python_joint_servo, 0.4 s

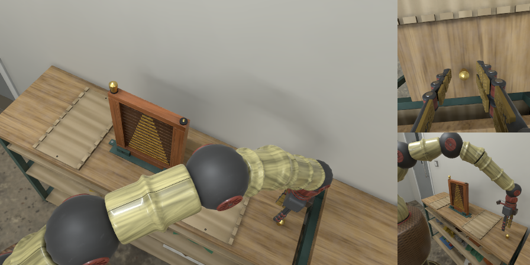R joints 41 45 25 61 1 49 51, 583 -474 93, 1 1 -100, 100 -4 1, 46. Torso joints 249. Base. Camera 72 -278 1103, 54 15 -83, 42 -90 12
arm.servo_j([0.715, 0.785, 0.442, 1.057, 0.018, 0.855, 0.884])
arm.gripper.move(0.046)
torso.move(0.249)
base.move(0.000, 0.000, 0.000)

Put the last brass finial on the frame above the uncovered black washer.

arm.servo_j([0.743, 0.875, 0.418, 0.978, 0.013, 0.860, 0.809])
